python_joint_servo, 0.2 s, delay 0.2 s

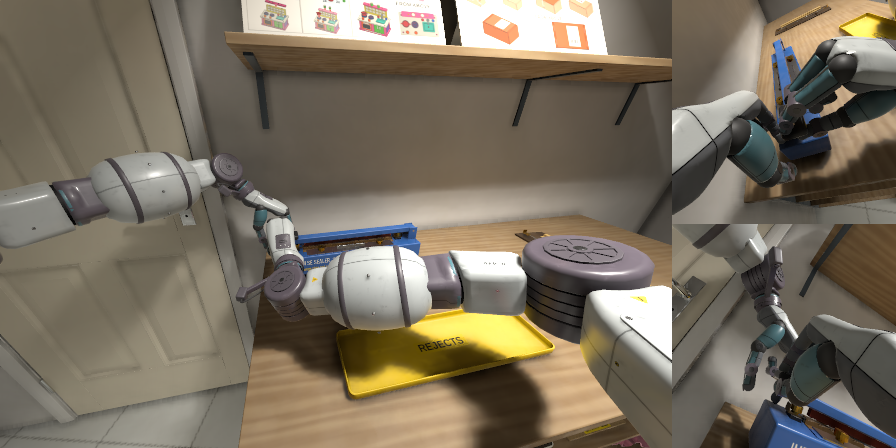R joints 123 7 -104 101 -20 -71 110, 786 322 126, 77 41 -48, 44 19 88, 3, tips 22 40 152, 24 73 154, 8 54 85. L joints -49 120 86 83 118 -64 -34, 815 351 90, -11 -6 -99, -60 80 2, 23, tips 21 -28 153, 22 -87 154, 9 -55 93. Torso joints 287. Base. Head 14 26. Camera 264 22 448, 87 22 -44, 24 -97 0
right.servo_j([2.140, 0.129, -1.819, 1.768, -0.346, -1.247, 1.913])
right.gripper.move(0.003)
right.move_thumb(0.022, 0.040, 0.152)
right.move_index(0.024, 0.073, 0.154)
right.move_middle(0.008, 0.054, 0.085)
left.servo_j([-0.847, 2.095, 1.499, 1.444, 2.061, -1.116, -0.587])
left.gripper.move(0.023)
left.move_thumb(0.021, -0.028, 0.153)
left.move_index(0.022, -0.087, 0.154)
left.move_middle(0.009, -0.055, 0.093)
torso.move(0.287)
base.move(0.000, 0.000, 0.000)
head.move(0.243, 0.453)

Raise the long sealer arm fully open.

right.servo_j([2.151, 0.138, -1.791, 1.782, -0.296, -1.230, 1.898])
right.gripper.move(0.000)
right.move_thumb(0.027, 0.081, 0.133)
right.move_index(0.032, 0.034, 0.132)
right.move_middle(0.008, 0.054, 0.080)
left.servo_j([-0.849, 2.096, 1.492, 1.447, 2.053, -1.117, -0.584])
left.gripper.move(0.024)
left.move_thumb(0.022, -0.028, 0.153)
left.move_index(0.021, -0.090, 0.155)
left.move_middle(0.008, -0.055, 0.093)
